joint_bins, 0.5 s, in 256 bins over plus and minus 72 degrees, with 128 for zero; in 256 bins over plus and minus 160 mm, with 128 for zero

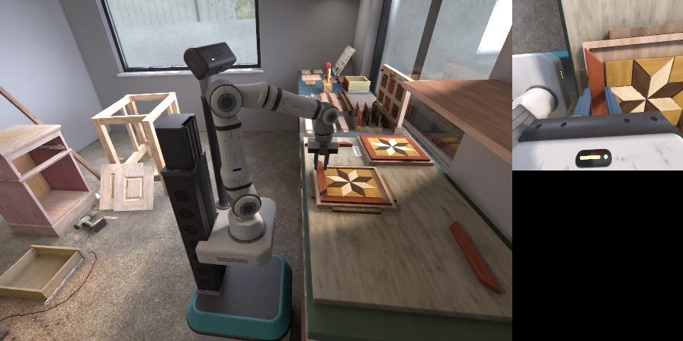R joints -25 -10 122 0 68 115, 355 142 92, 0 1 -100, 100 1 0, 26. Torso joints 248. Base. Camera 247 -730 630, -15 83 -54, 99 14 -5

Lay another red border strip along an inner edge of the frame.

130 129 131 129 123 126 3 128 128 128 128
